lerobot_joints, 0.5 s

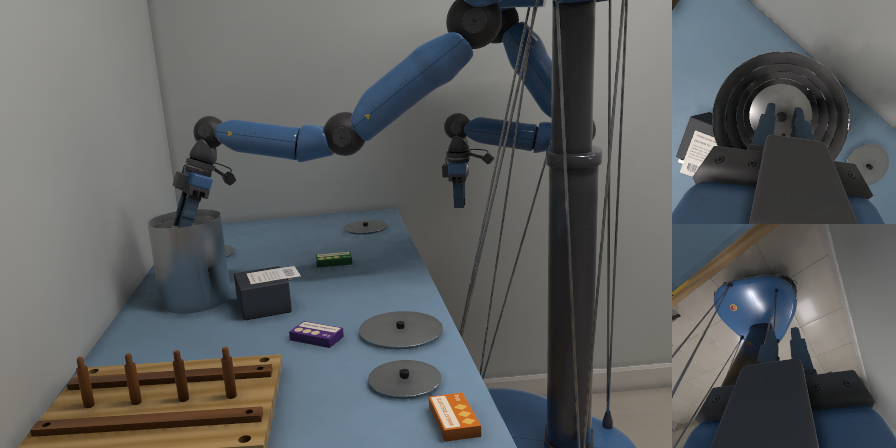R joints -3 -40 141 0 -101 0, 193 -210 97, 0 0 -100, 5 -100 0, 21. L joints 10 47 54 -16 -81 39, 742 390 195, 28 32 -91, 76 -65 0, 26. Torso joints 733. Base. Camera -123 1657 574, 34 -90 -27, -94 -33 -8
{"right_j1.pos": -2.5, "right_j2.pos": -40.3, "right_j3.pos": 141.2, "right_j4.pos": 0.1, "right_j5.pos": -100.8, "right_j6.pos": -0.4, "right_grip.pos": 22, "left_j1.pos": 9.8, "left_j2.pos": 46.9, "left_j3.pos": 53.6, "left_j4.pos": -15.6, "left_j5.pos": -81.1, "left_j6.pos": 39.1, "left_grip.pos": 27, "t1.pos": 733.4, "forward.pos": 0.0, "left.pos": 0.0, "turn_left.pos": 0.0}

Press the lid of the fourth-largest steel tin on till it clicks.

{"right_j1.pos": -2.7, "right_j2.pos": -40.4, "right_j3.pos": 141.3, "right_j4.pos": 0.1, "right_j5.pos": -100.7, "right_j6.pos": -0.2, "right_grip.pos": 22, "left_j1.pos": 11.7, "left_j2.pos": 43.9, "left_j3.pos": 67.6, "left_j4.pos": -14.9, "left_j5.pos": -91.3, "left_j6.pos": 35.0, "left_grip.pos": 34, "t1.pos": 733.4, "forward.pos": 0.0, "left.pos": 0.0, "turn_left.pos": 0.0}
